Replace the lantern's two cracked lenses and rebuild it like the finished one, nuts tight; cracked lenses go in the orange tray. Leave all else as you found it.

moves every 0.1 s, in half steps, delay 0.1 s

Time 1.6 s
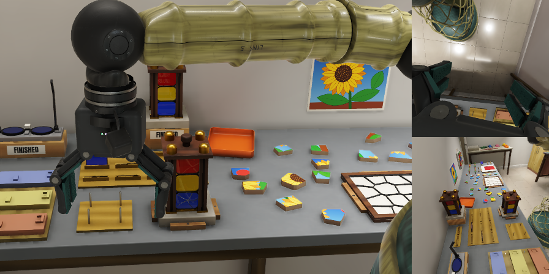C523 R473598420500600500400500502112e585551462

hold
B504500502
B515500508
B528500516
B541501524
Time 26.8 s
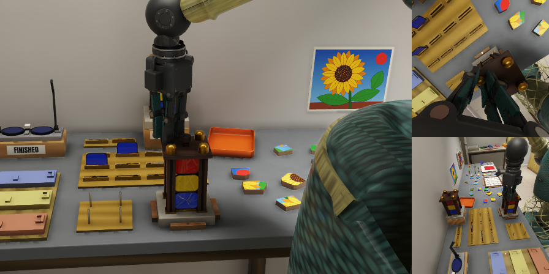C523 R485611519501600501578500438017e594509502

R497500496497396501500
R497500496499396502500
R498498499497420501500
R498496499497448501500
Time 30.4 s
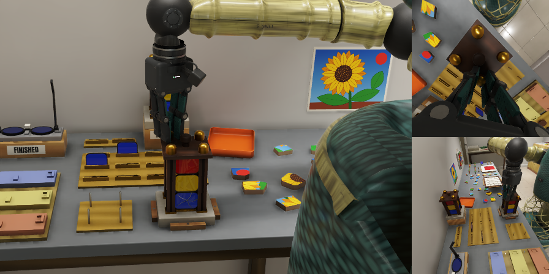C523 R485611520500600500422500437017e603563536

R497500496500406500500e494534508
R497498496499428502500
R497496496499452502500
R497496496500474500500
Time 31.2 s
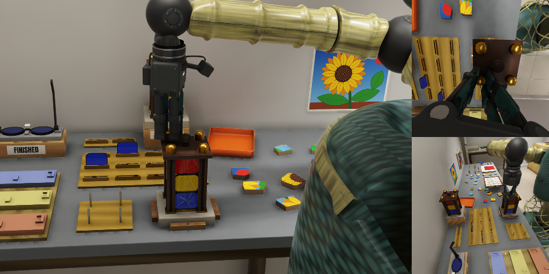C523 R485611520500600501487501401017e602570538

R497500496500500500508
hold
hold
R500498500500504500500
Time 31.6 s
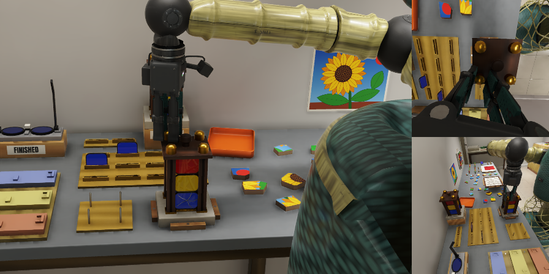C523 R485611519500600501487501401025e602570538

R499480497500516500500
R496464496500536500500
R497470496500564500500
R499488497500588500500
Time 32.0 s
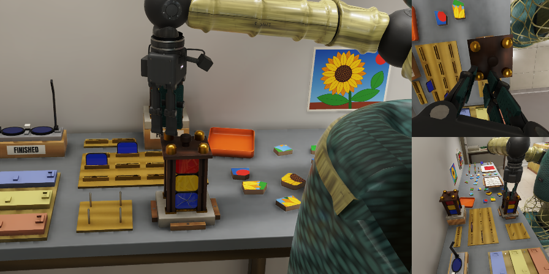C523 R484606519500600500468501405025e602566537

R500500500500600500500
R500500500500606500500
R500500500500608500500
R500498500499608502500
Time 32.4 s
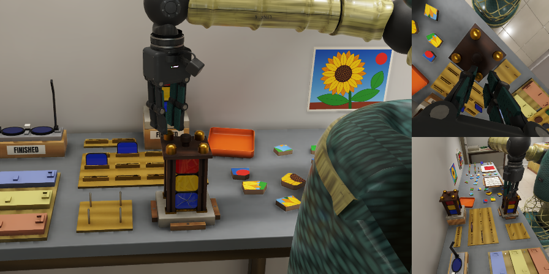C523 R484606519500600500412501453025e602559535

R500500500499608502500e504474491
R502498501500606500500
R500500500500606500500
R500498500500606500500
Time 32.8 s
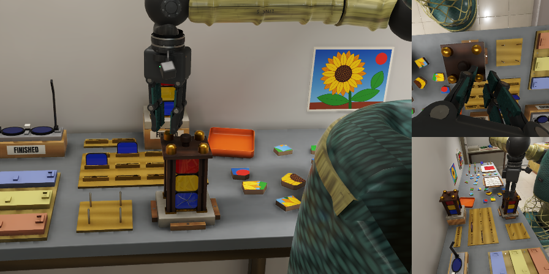C523 R484606519500600500405500532025e603552533

R500500500500608500500
R500500500500608500500
R500498500500606500500
R500498500500606500500
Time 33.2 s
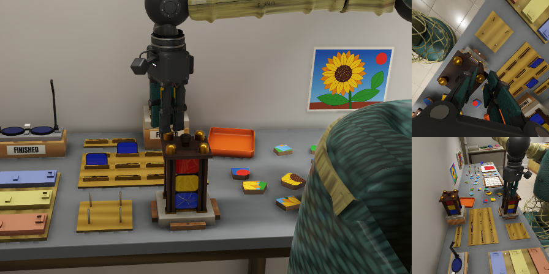C523 R484606519500600500457500590025e604542529

R500498500500608500500
R500500500500608500500
R500500500500608500500
R502498501500608500500
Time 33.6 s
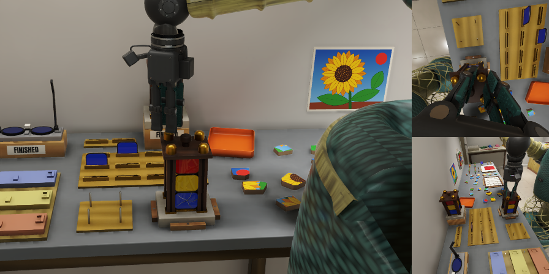C523 R484606519500600500536500593025e603532523

R502498501500606500500
R500498500500608500500
R500500500500606500500
R500500500500606500500
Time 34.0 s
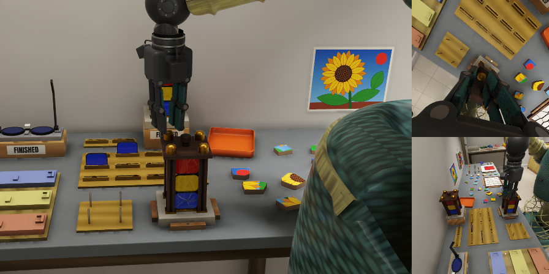C523 R484606519500600500592500539025e601521515

R500498500500608500500
R500498500501606498500
R500498500501606498500
R500498500502606501500e471446432
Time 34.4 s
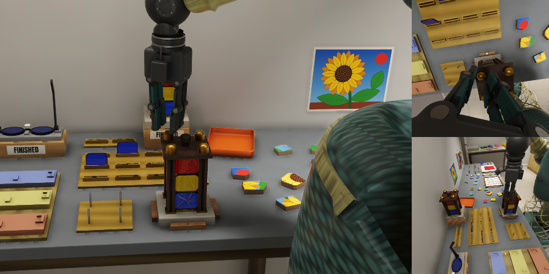C523 R484606519500600500592500461025e597510504

R502498501502608501500
R502498501500608500500
R500500500500606500500
R500502500500602500500
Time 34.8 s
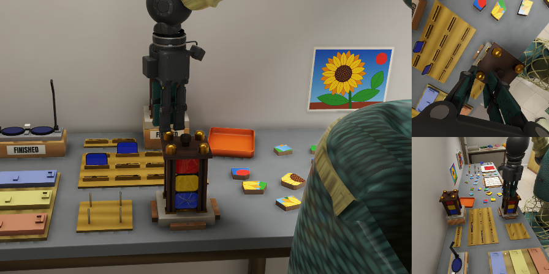C523 R484606519500600500535500406025e590500490

R500512500500580500500e475488465
R500526500500552500500e486504497
R501528503500526500500e488508505
R500516500
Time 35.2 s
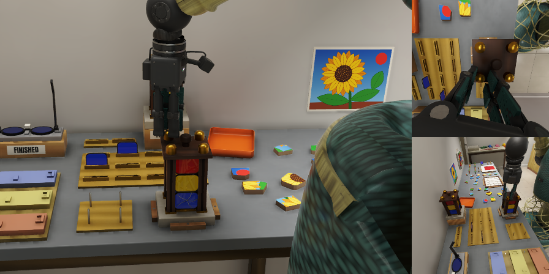C523 R484610519500600500483500401025e585496482

R500506496
hold
hold
hold
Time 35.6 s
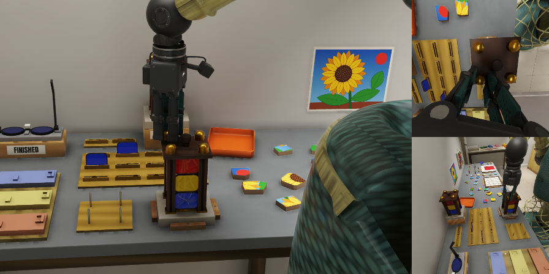C523 R484611519500600500481500402025e584497482

R500498500500500500483
hold
R500500500
hold
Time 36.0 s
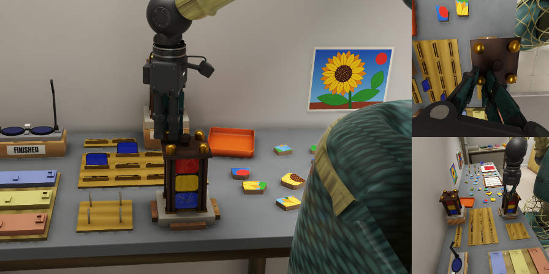C523 R485611519500600500481500402017e584497482

R498500499500496500500
R498500499500460500500
R498500499500420500500
R498500499498400499500
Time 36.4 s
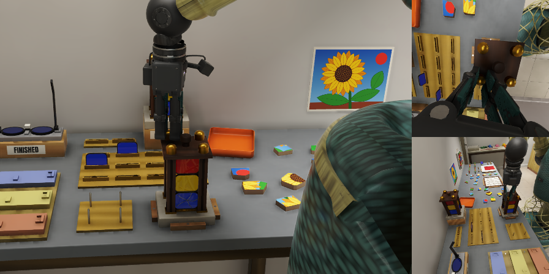C523 R485611519500600500502500400017e585498484

R498500499498394499500
R497502496497394501500
R497502496497396501500
R497502496497394501500
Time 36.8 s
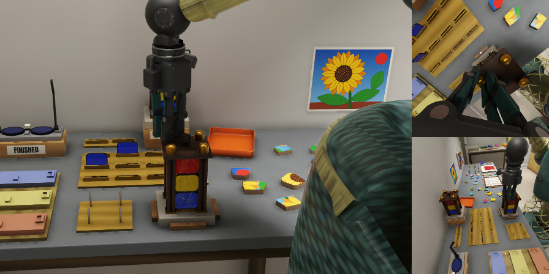C523 R485611519501600501572500430017e593507499

R497502496497394501500e525550557
R498502499497394501500
R497502496499398502500
R497498496499420502500
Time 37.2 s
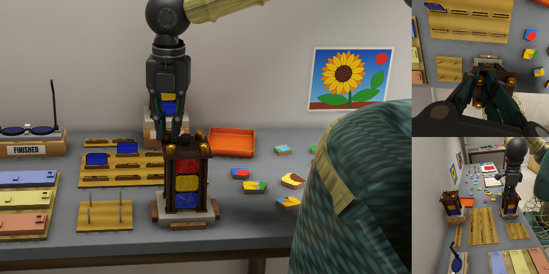C523 R485611519501600501600499501017e598517511

R497496496497448501500
R497496496498472499500
hold
hold
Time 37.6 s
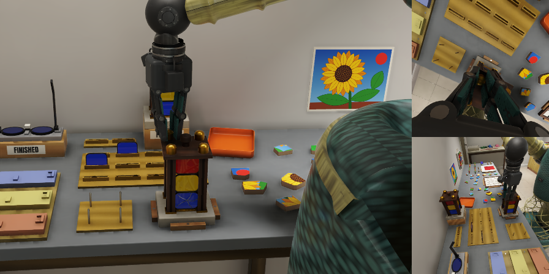C523 R485611519501600500594499535017e600523516

R499476497499500502500
R504456497499502502500
R529452492499508502500
R558466486500518500500
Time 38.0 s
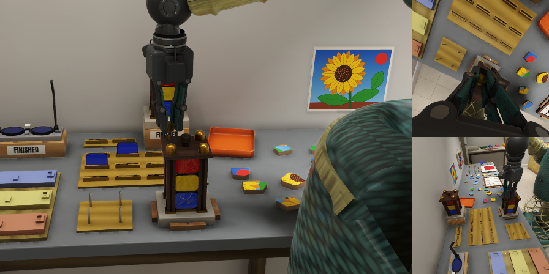C523 R486605519500600500594500534017e602522515

R583486481500532500500
R596504476500542500500
R601516476498548499500
R600522478499550497500
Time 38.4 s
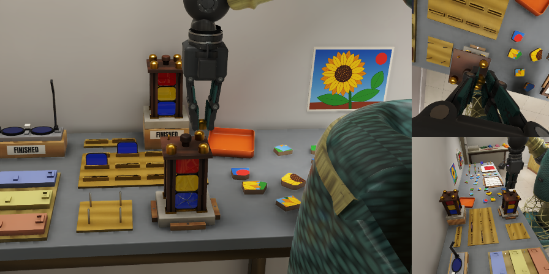C523 R504603514499600501600501509017e618514511

R597530479499550497500
R594540477499550497500
R587554478498550499500
R576566482498548499500
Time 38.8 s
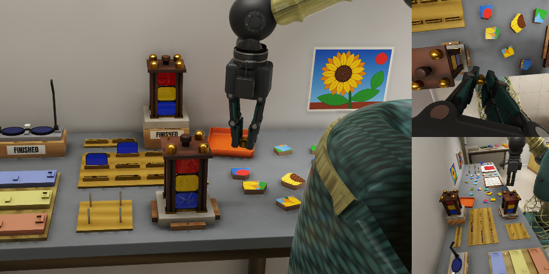C523 R525611509500600500596500471017e633507505

R558580486501546498500
R542590492501544498500
R523598494501532498500
R511596496500516500500
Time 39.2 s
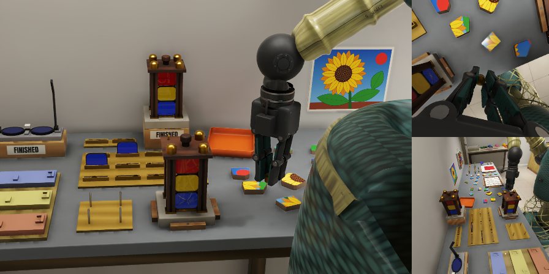C523 R536629507500600500581500441017e636504501

R504580497500506500500
R501560498
R501544498
R500532500
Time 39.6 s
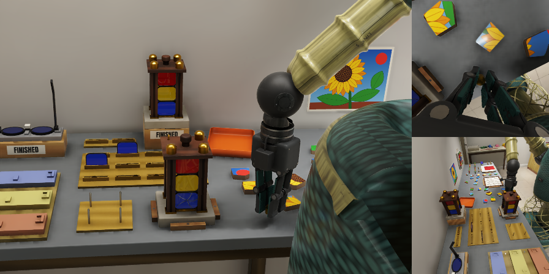C523 R537646506500600500578500437017e626507505

hold
R500504500
hold
hold
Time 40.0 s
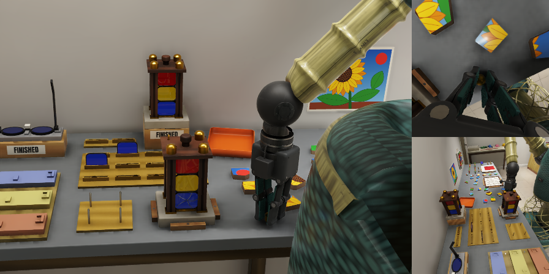C523 R537649506500600500578500438017e624508507

hold
R500502500
R500506500
R500508500
R498508499
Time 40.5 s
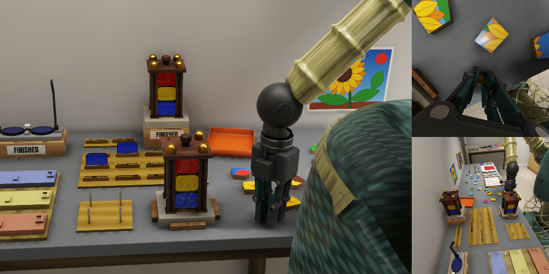C523 R537650506500600500578500438017e623508507

R500500500
hold
hold
hold
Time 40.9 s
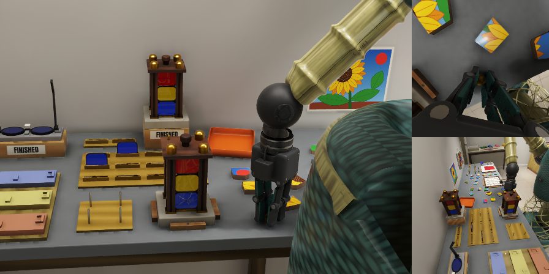C523 R537650506500600500578500438017e623509507

hold
hold
R498500499500500500511
hold
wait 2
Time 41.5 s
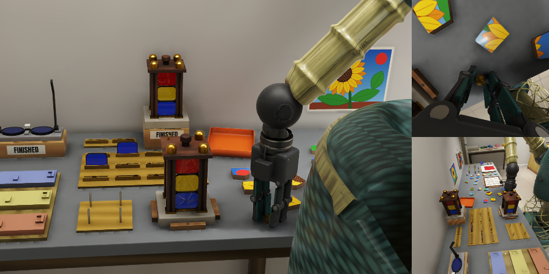C523 R537650506500600500578500438028e623509507

R500496500
R500476500
R498450499500504500497
R493424501500518500500
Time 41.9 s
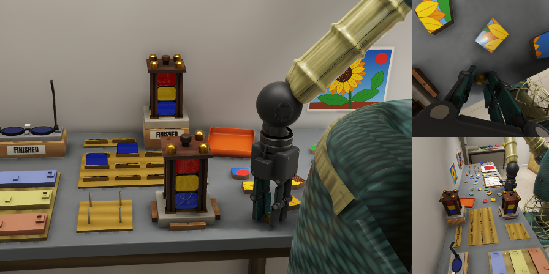C523 R537648506500600500578500438028e624508506

R484408501500532500500
R471406499500544500500
R461408498500552500500
R450414498498554499500
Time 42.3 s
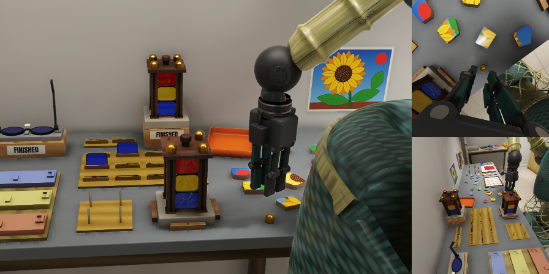C523 R534630506500600501563501422025e629500497

R443420499498554499500
R433426500500554500500
R427430500500554500500
R423438498500552500500
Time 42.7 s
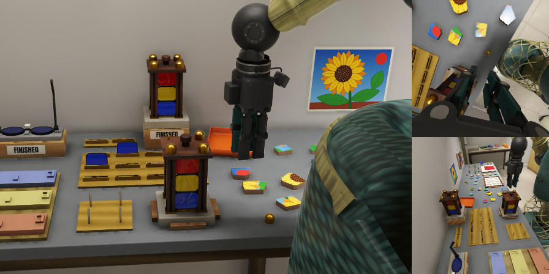C523 R522612506500600500526500403025e621491485

R425452499500548500500
R436476499500536500500
R449500499500522500500
R471520499502510501500e459502489
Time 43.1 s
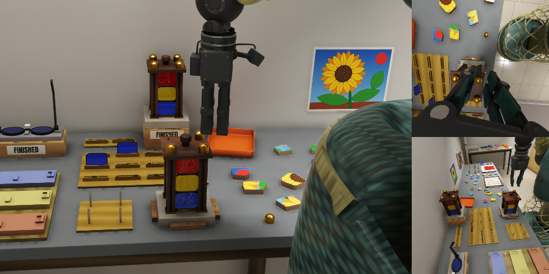C523 R506601505500600500492500400025e607487476

R491528500502504501500e473502491
R498518499e488500496
R500506500e497500501
Re502500501
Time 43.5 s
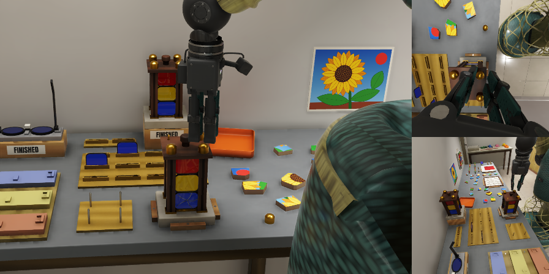C523 R502606505500600500486500401025e600487475

hold
R501502498
R500512500
R502524501
